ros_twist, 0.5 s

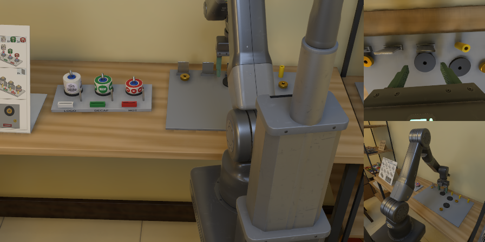R 567 -69 49, 0 1 -100, -12 -99 -1, 74. Base. Camera -807 298 975, 77 -12 -62, -14 -99 1

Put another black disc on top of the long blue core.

twist: {linear: {x: 0.001, y: 0.000, z: -0.012}, angular: {x: 0.00, y: -0.01, z: 0.00}}
gripper: {position: 0.074}
cmd_vel: {linear: {x: 0.000, y: 0.000}, angular: {z: 0.000}}
